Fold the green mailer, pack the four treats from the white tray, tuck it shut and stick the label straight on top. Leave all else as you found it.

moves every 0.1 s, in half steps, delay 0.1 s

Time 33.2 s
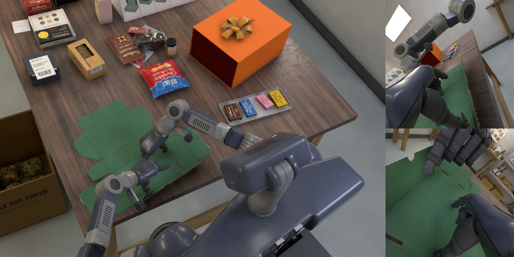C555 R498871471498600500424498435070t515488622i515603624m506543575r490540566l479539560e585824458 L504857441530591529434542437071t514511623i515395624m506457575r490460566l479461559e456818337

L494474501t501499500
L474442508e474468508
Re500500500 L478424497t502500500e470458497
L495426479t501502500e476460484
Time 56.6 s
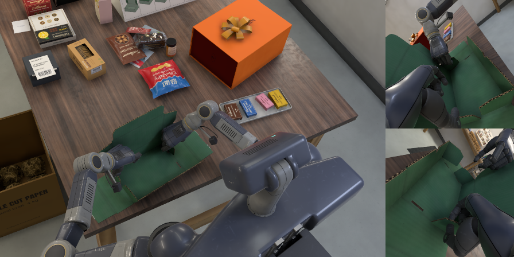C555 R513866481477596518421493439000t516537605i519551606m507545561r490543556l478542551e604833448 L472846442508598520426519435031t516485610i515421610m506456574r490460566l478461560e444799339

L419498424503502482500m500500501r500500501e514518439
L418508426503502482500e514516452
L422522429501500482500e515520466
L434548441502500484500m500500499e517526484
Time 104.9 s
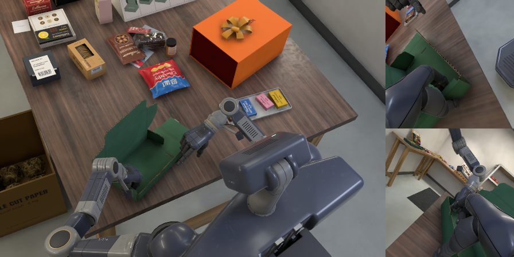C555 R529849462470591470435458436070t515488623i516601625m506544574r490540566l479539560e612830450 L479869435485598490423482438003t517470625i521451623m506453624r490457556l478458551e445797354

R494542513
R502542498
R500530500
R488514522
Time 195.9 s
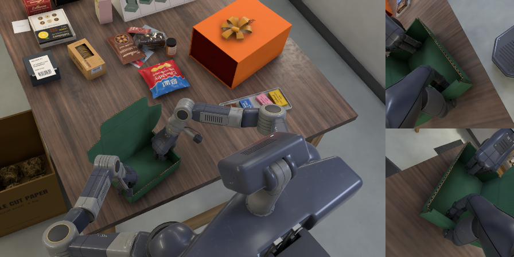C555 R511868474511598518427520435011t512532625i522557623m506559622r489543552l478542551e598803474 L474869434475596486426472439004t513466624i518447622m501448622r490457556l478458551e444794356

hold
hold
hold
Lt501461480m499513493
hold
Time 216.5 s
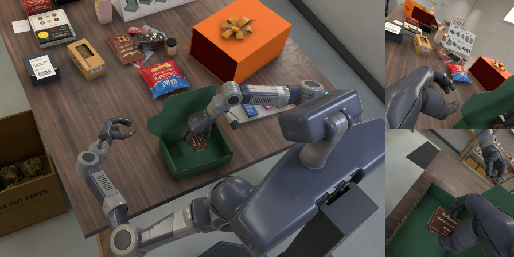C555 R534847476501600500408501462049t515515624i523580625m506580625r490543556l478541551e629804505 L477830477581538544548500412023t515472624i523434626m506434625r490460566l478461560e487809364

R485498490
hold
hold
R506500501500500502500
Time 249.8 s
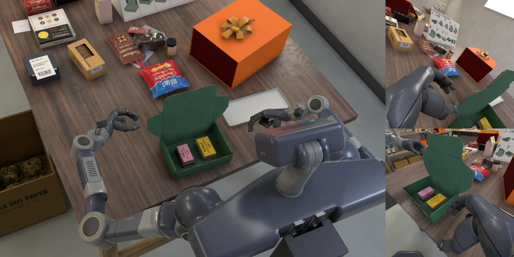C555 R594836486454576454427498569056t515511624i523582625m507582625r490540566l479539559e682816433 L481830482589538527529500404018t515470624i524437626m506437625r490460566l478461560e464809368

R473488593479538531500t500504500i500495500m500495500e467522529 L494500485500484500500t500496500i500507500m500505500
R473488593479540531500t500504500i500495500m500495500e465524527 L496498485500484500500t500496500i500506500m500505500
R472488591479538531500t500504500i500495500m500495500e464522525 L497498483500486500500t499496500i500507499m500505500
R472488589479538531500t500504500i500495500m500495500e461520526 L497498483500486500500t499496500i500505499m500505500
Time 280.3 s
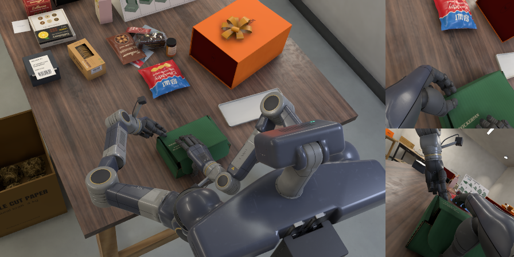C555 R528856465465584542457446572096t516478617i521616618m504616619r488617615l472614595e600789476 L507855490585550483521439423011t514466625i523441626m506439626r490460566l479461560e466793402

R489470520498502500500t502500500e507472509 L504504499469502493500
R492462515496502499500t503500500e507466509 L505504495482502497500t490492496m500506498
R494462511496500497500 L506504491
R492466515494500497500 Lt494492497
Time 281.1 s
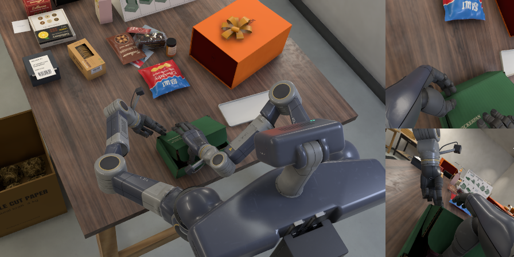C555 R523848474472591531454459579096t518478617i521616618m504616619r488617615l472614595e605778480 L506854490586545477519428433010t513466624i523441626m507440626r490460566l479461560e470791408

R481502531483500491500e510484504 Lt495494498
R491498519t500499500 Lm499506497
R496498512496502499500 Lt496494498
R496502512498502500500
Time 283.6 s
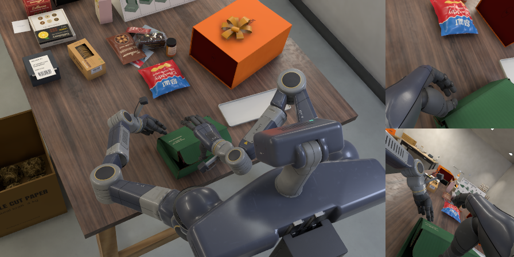C555 R531821461468588535454453575096t515478617i521616618m504616619r488617615l472614595e607766480 L507860496583556491524450417010t515466624i523441626m506441625r490460566l479461560e468796402

Rt500501501i500496502m500498502r500498502l500497502
R503504496t500510505i500488506m500490506r500489506l500490507 L505498497
R505512495t500512506i500488506m500488505r500488506l500489507 L505498495
R507516495i500489505m500488504r500487504l500490507 L505498493
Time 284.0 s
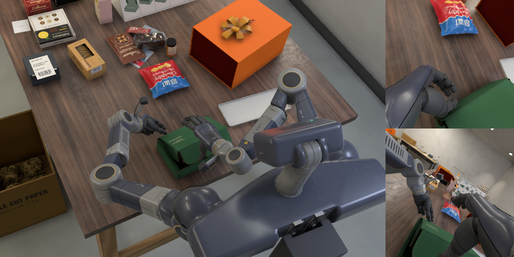C555 R531822460468588535454453575096t515483620i521609622m504610623r488611619l472608600e606767480 L507860495583555491524450417010t515466624i523441626m506441625r490460566l479461560e468796402

R507516495t500508503i500491502m499489501r500489501l501492505 L506498491
R507514495500498500500t500507502i500490501m499487501r500488500l501495503 L506498491
R507514493t500507501i500489500m500489500r500490500l501495502 L505498493
R507516493t500505500i500496500m500495500r500495500l500496502 L507498493500498500500
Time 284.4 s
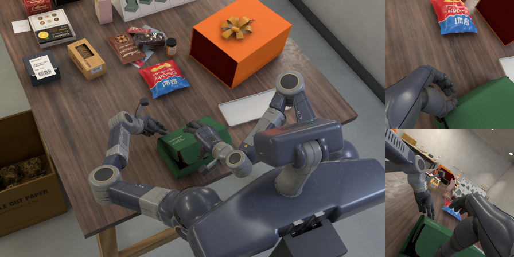C555 R532825460468588535453453575086t515494624i521595626m504595625r488595622l472598606e606770480 L508860494583556491524450417010t515465624i523441626m506441625r490460566l479461560e467796401

R505516495t500504500i500497500m500497500r500497500l500498501e496504499 L507500491
R500524502t500504500m500499500l500496502e496506499
R494532511t500505500e500510502 L505498495t500502501
R494536513504500503500
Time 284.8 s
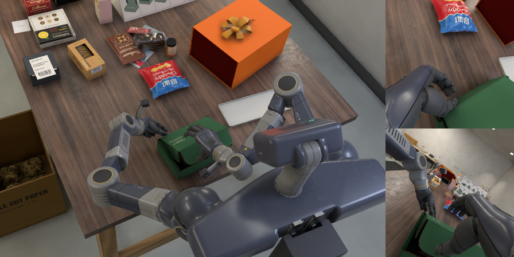C555 R532830460468588535453453575076t515500625i521591626m504590625r488591622l472594608e605772480 L508860493583555492525450417009t515464624i523441626m506441625r490460566l479461560e466796400

R496534510505500505500m500499500 Lt500503501
R496532510507500505500t501510501i500494500m500497500
R494530513509500506500t501518500i500490500m500494500
R492524515508500503500t500500499i500501500m500501500
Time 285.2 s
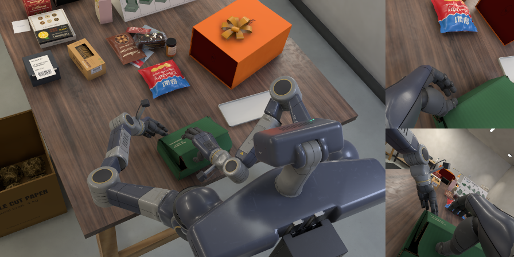C555 R531837463465586539455449573067t515506625i521587626m504588625r488591622l473592608e604777479 L508860493583555492525450417009t515465624i523441626m506441625r490460566l479461560e466796399

R491518517506500503500t500495499 Lt500503500
R491516519t500492499e498500500
R491516519504500503500 Lt499504501
R494510513506500503500 Lt499505501
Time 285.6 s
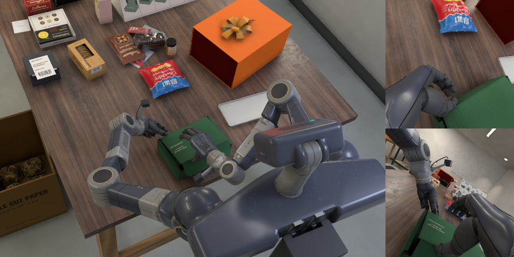C555 R528842466464584541455446571075t515500624i521590626m504590625r488591622l473592608e603778479 L508860493583556492525450417008t516464624i523441626m506441625r490460566l479461560e466796400

Rt499503501
R499500504t499506501 Lt498507502
Rt499507501 L505500497t498508502
Rt499509501 Lt498509502
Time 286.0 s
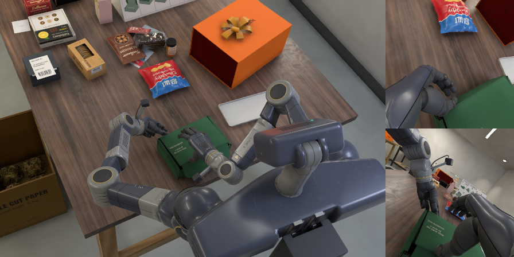C555 R528843467463583542456444570079t515496624i521590626m504590625r488591622l473592608e602779479 L508860493583555492525450417007t516463624i523441626m506441625r490460566l479461560e466796400

Rt499511501
R502490502500500500500t499512501 L505494497t498510502
R504466501494500497500t499514501 L500476500498500500500t497510502
R509442497491498494500t499514500e527454510 L498456500492498499500t498511502
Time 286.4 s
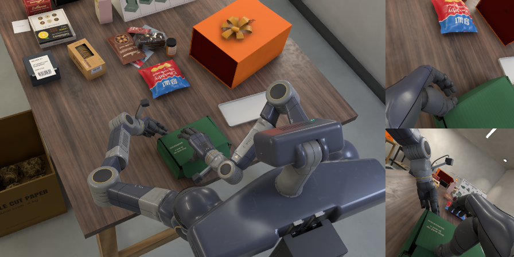C555 R528842467464583542455445571077t515498624i521590626m504590625r488591622l473592608e603778479 L508859493583556492525450417008t515463624i523441626m506441625r490460566l479461560e466796400

R518436491487498492500t499512500e533444511 L502450488483498495500e496480510
R527440484485498492500t499505500e537446508 L508454477473500492500t500503500e498462516
R534444479483500489500t500495500e540454506 L508458473469500491500t501495499e499454520
R534454479485500490500t501493500e536464504 L510462475473500492500t502493499e501466516
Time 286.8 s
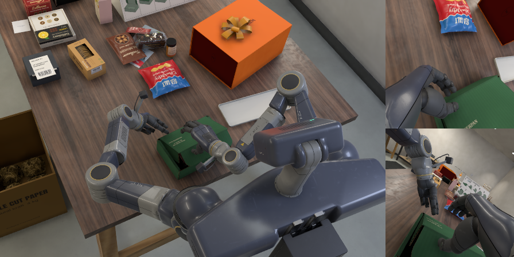C555 R532829465469590532452456576064t514511624i521590626m504590625r488591622l473592608e611766481 L508849490585550484524437426017t513472625i523441626m506441625r490460566l479461560e465787402

R521476485e520480503 L506478485
Rt501497500 L503492494496500499500
R500500498498500500500t500498500
hold
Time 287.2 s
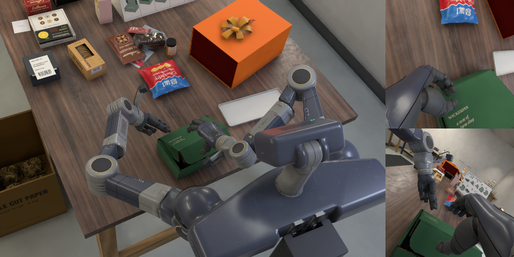C555 R535824462472592527450462578070t515505624i521590626m504590625r488591622l473592608e614763482 L509845487587546480522429433011t515466625i523441626m506441625r490460566l479461560e465785403

R502498498500500500500
R504502499500500500500t500494500i500506500m500506500r500506500l500505498 L502500498t500506500i500494500m500494501
R504516503494500497500t500486499i500513500m500514500r500510500l500509496 L505506495502500500500t500514500i500486500m500485501
R503530505489500492500t500479495i500521494m500521496r500521496l500514492 L506512491504500501500t500521500i500479500m500478500
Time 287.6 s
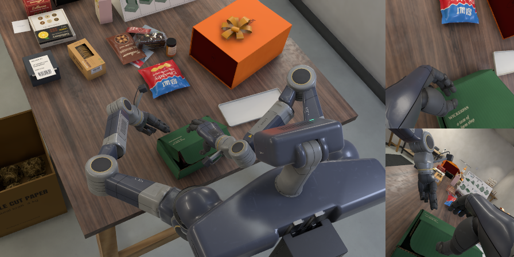C555 R535825462473593526450463578078t515500624i521594626m504594625r488594622l472595607e615764482 L509845488587546480522430432017t515469625i523437626m506437626r490460566l479461560e465785402

R505536507487498492500t500481493i500519492m500519494r500518495l500517489 L506514489506498501500t500523500i500477500m500477500
R503536505489498492500t500487494m500513494r500515494e515510504 L506512491506498501500
R503534507489498492500m500506497r500507497e512506502 L506512489
R501532508489500494500e510508502 L508512487504500503500
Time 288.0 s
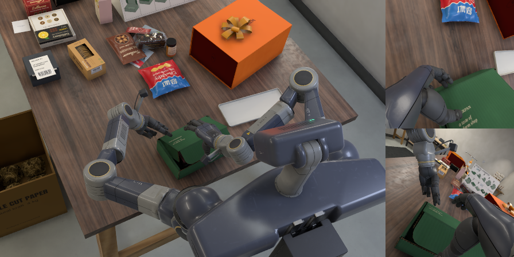C555 R536833464479596517447474581096t515479618i521615618m504616620r488615616l473611598e617766482 L510849486587547483523432430066t515493625i523413626m506412626r490460566l479461560e463787399

R496530514491500494500l499503498e506508501 L510510487
R492526515495500495500 L508508487
R491516517
R492508515 L503500496
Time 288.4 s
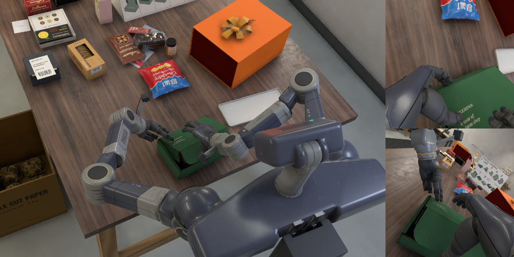C555 R534840467482598511446481582096t515477617i521616618m504616619r488617616l472614595e618768483 L511851483586548483524433429069t515495625i523412626m506411626r490460566l479461560e463788397

R492514515502500502500 L505498497
R492524513503500505500
R491528517505500505500 L505498495
R489528519509500506500e490520498 Lm500501500e502504502
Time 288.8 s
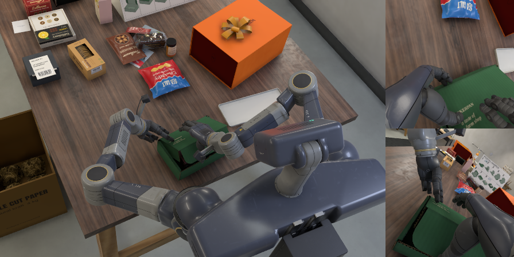C555 R532844470481597513446479582096t515477617i521616618m504616619r488617616l472614595e617772483 L511851483586548483524433429069t515495625i523412626m506410626r490460566l479461560e462788397

R486524522511500508500e490518498 Lm500502499
R487518520509500507500 L505500497
R492510513506500503500t500501500 Lm500503500
Lm500504500
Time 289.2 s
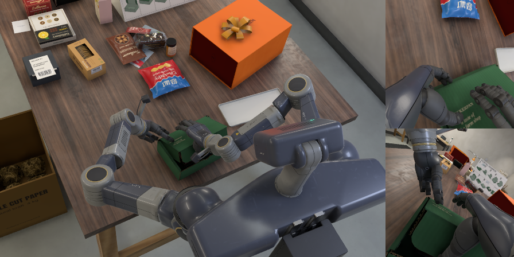C555 R529848475477596519447472580096t515477617i521616618m504616619r488617616l472614595e616775482 L511851483586548483524434429069t515495625i523412626m507409625r490460566l479461560e462788397

hold
hold
R502502500498498500500 L506500491508498501500m499505500
R502504500494498497500 L508502487517498505500e489500470
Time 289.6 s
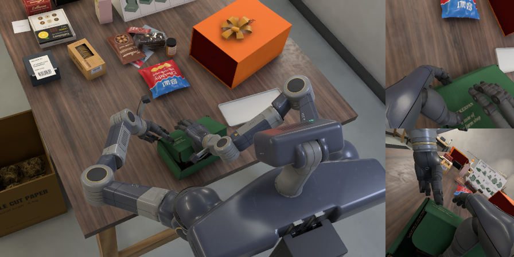C555 R529849475477596518446472580096t515478617i521616618m504616619r488617616l472614595e616775482 L512851483586549485525435428069t515495625i523412626m507409625r490460566l479461560e462789395

R504504501 L508502485521498507500
R502500500 L508504485521500507500t498497500i500501500m500503500
R504498499504500503500 L510508487521500507500t497493500i500503500m500503500r500500498l500500498
R505496497505500505500t499500501 L510512487523502510500r500500497
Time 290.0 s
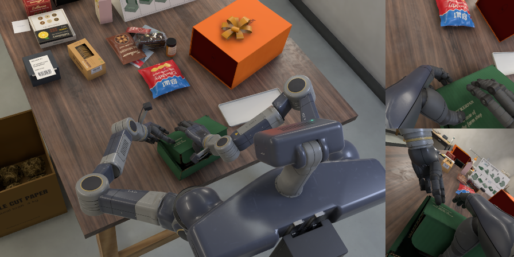C555 R529850474477596518446472579096t515478617i521616618m504616619r488617616l472614595e616776482 L512851481584555494528449419068t520494625i523413626m506410625r490460566l479461559e460790388

R507494493507500505500 L510512487523502510500t495493500i500503500m500505500l501500497
R510490489509500506500 L508512489523500510500i500503500r500500497
R510492487509500506500 L508510489521500507500t496497500i500502500m500504500r500500497l501500498
R510494487509500506500 L507508491517500507500t497500500i499500500m500502500l500500498
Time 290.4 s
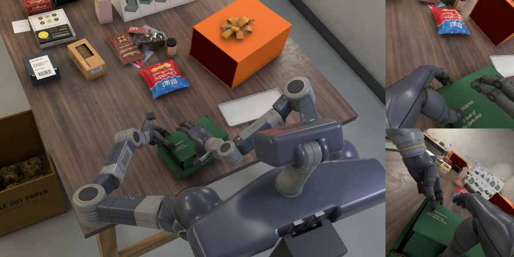C555 R531848473473593524447465577096t514476617i521616618m504616619r488617616l472614595e616778482 L512853480580560504531465412060t518489625i524416625m506413625r490460562l479461556e459793381

Rt501502500 L505506493510500504500t498499500i500502500m500503500r500499499l500499499
Rt501501500 L505504495504502503500t498500500i500501500e500500500
R502498498 Lr500499501l500500501
Lt497501499m500502500r499500502
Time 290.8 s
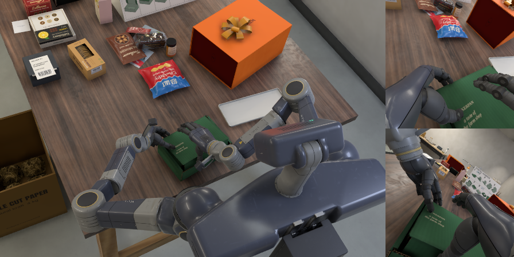C555 R531848472472592526448462576096t515478618i521616618m504616619r488617616l472614595e616779482 L512854480579561506531469410060t518489625i524416625m506413625r491459561l479460555e459793380

Ll500501502
L505502497500500500500m500501500r500500502
hold
R503498496 Lr500500501l500500501
Lt498501500
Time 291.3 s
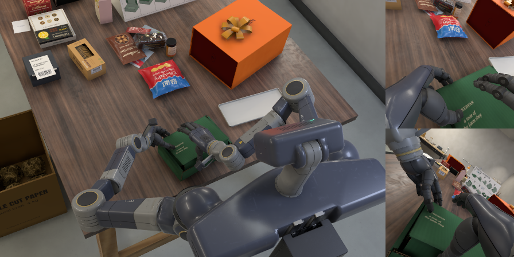C555 R531848472472592526448463576096t515478618i521616618m504616619r488617616l472614595e616779482 L512854480579561507531469410061t517490624i524416625m506413625r490459564l479461557e459794380

hold
Lr500500501
hold
R506490499500498502500e508484503 L505506497
R510476498500492502500 L505512497
R508470499500490500500 L504516499
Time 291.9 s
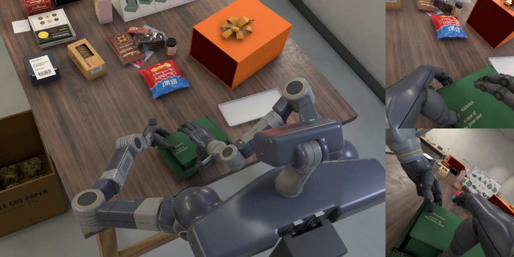C555 R532846472471592525447462576096t515478618i521616618m504616619r488617616l472614595e618776482 L512854480579561507531470410061t518491624i524416625m506414625r490459565l478461558e459794380

R502476502 L504518499i499500500
R492490515498498500500 L502518498
R482506525496500497500 L502518498
R480520527493500495500e490498498 L502514498
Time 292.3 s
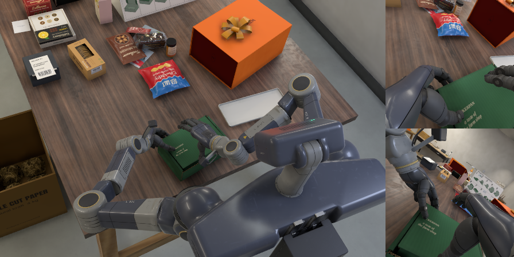C555 R531843474471593524444463574096t515478618i521616618m504616619r488617616l472614595e619773483 L512857480579561507531469410063t518492624i524414625m506414625r490459564l478461558e460797380

R487530516493500495500e486502498
R494532509495500495500 Lt496501500i500497500m500497500
R502528502
R504520499 Lm500498500
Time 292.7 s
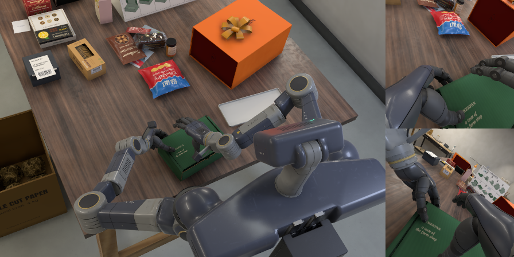C555 R528849477475595519442469576096t515478618i521616618m504617619r488617616l472614595e617775482 L512858480579561506531469410065t519493624i524413625m506413625r490459565l478461558e460797380

Lt495502500m500499500r500500502l501500501
R502502498 Lt494502500
Rt500499499 Lt493502500r500501502l500500501
Lt493501500l500500501
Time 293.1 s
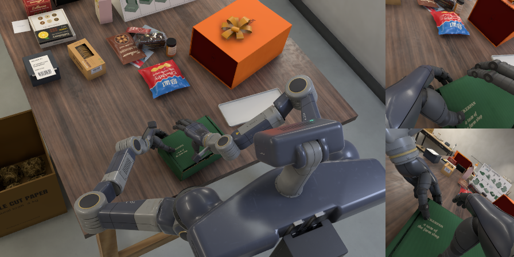C555 R528851477475595519442470576096t515478618i521616618m504617619r488617616l472614595e617775482 L512858480579561506531469410069t519495624i524412625m506411625r490460566l479461559e460797380

Lt492501500
hold
R504478501497494493500t502499500 L500492498511506508500t491500500
R503434505489484480500t503499500e509406497 L492470499529514519500
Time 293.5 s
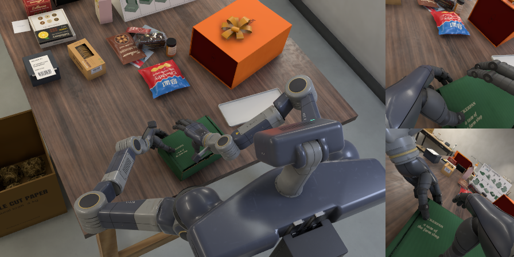C555 R528850477477596517440472575096t515477617i521616618m504617619r488617616l472614595e618773483 L512858480578562507530472409070t517497625i524412625m506411625r490460567l479461560e460797379

R510412516484476473500t500500501e520368489 L484456498543518525500t492499499
R522426528482472471500t499500500e543394486 L485454494543518525500t498498499
R534444544482474471500e552438488 L489454494541518523500t504499500
R544464557482474473500e552476494 L491456493541518523500t505500500r500500499
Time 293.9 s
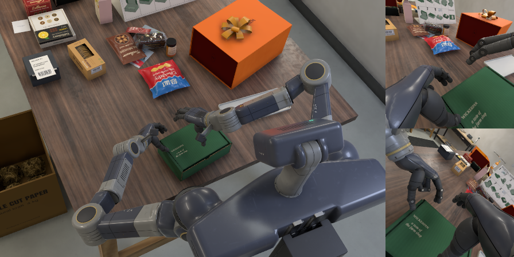C555 R533834483496600503424495565096t516477617i521616618m504617619r488617616l472614595e626752480 L508849480568572518519506402068t511495624i524412625m506411625r490460567l479461560e461802370

R552482569482474473500t499500500 L491456491541518523500
R559490576484474473500 L492452489543518525500t502500500
R561492576482474473500 L494450485545520525500e532552465
R547494552487480480500 L501452484547522526500e537552471
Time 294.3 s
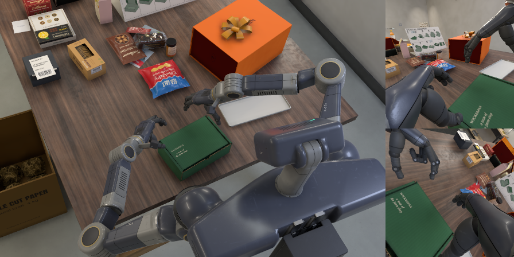C555 R545831499517598491415519549096t515477617i521616618m504617619r488617616l472614595e634753480 L506839478558575533502539408069t515495624i524412625m506411625r490460566l479461560e467813360

R521496520493490491500 L509454483546522528500
L519456483546522528500
L527460482548522528500
L533462483549522526500
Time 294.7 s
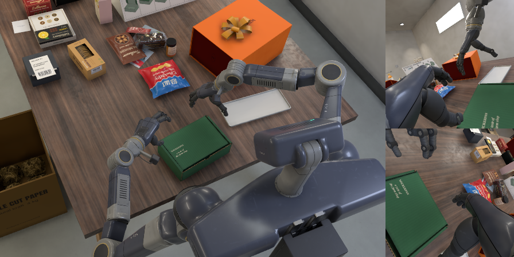C555 R548831502521597488414524544096t515477617i521616618m504617619r488617616l472614595e634755481 L508829475549571550477566428069t515495624i524412625m506411625r490460566l479461560e477824356

L537464484547522526500e538536504
L528474490531514519500
L513490496513506508500
hold
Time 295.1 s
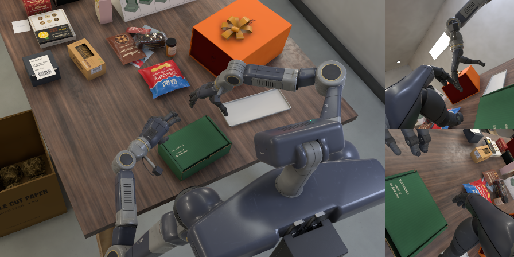C555 R548831502521597489414524544096t515477617i521616618m504617619r488617616l472614595e634755481 L513824474546565561462576448069t515495624i524412625m506411625r490460566l479461560e482829356

hold
L500498498500500500500
L502498498e515514508
Le538530516
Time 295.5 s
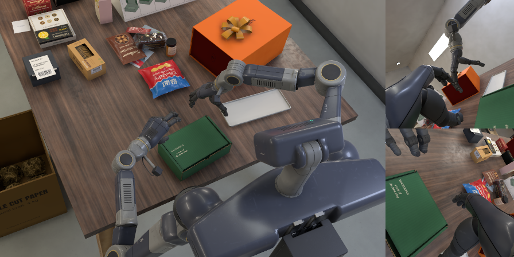C555 R548831502521597489414524544096t515477617i521616618m504617619r488617616l472614595e634755481 L513824474546564561461577449069t515495624i524412625m506411625r490460566l479461560e484831357

Le551538522
Le553536524
Le551532526
Le546526528
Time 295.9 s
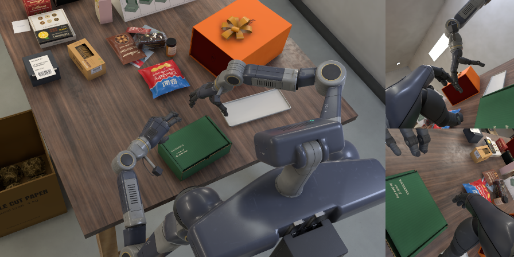C555 R548831502521597489414524544096t515477617i521616618m504617619r488617616l472614595e634755481 L514824474546564561461577449069t515495624i524412625m506411625r490460566l479461560e495838362

Le544522527
Le540518527
Le536514526
Le533512523
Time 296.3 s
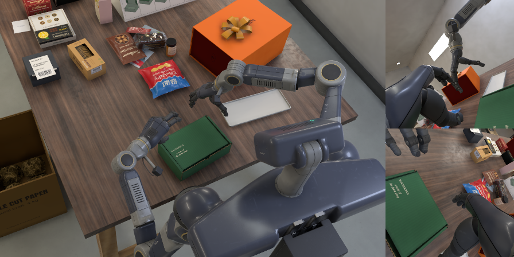C555 R548831502521597489414524544096t515477617i521616618m504617619r488617616l472614595e634755481 L514824474546564561461577449069t515495624i524412625m506411625r490460566l479461560e505843367

hold
Le509502509
hold
hold
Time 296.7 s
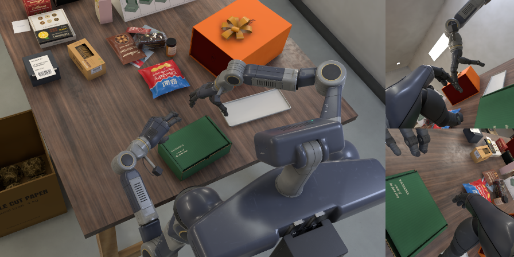C555 R548831502521597489414524544096t515477617i521616618m504617619r488617616l472614595e634755481 L514824474546564561461577449069t515495624i524412625m506411625r490460566l479461560e508844369

hold
B500501500
B500505499
B499510497
B499516495
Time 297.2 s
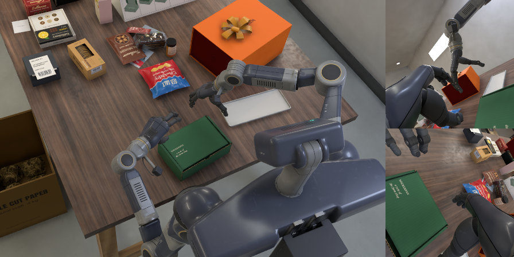C555 R547831502521597489414524544096t515477617i521616618m504617619r488617616l472614595e633755480 L513824474546565561461576449069t515495624i524412625m506411625r490460566l479461560e506844369

B499523493
B499529492
B498535490
B498540488
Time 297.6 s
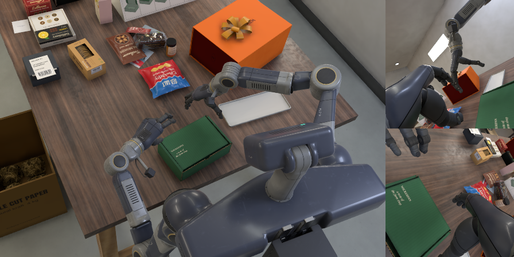C555 R541831498521597488415524546096t515477617i521616618m504617619r488617616l472614595e624755473 L506824471547565560460576450069t515495624i524412625m506411625r490460566l479461560e495844365

B498544487
B498548486
B498553484
B498558483
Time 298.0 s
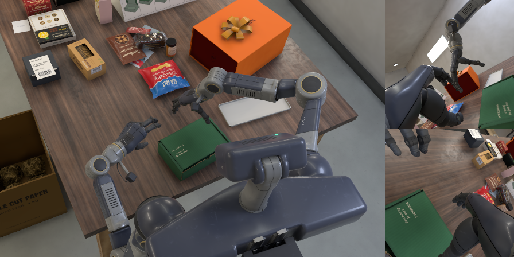C555 R528831491520597487417524550096t515477617i521616618m504617619r488617616l472614595e610755462 L492824465550565558458576451069t515495624i524412625m506411625r490460566l479461560e476844360

B498561483
B498563482
B498565481
B498568480
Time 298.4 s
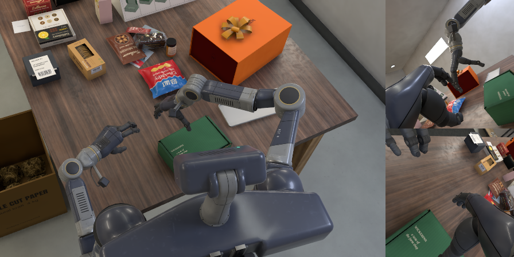C555 R510831483520597486419524554096t515477617i521616618m504617619r488617616l472614595e590755450 L472824459553564555455577454069t515495624i524412625m506411625r490460566l479461560e451844355

B498569480
B497569479
B497569479
B498570480
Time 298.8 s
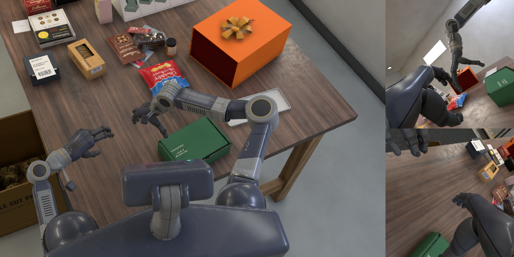C555 R490831475519597485423524559096t515477617i521616618m504617619r488617616l472614595e568755437 L451824453556564552453576456069t515495624i524412625m506411625r490460566l479461560e423844351

B498569480
B498567480
R500500498 B498564481
B498562482
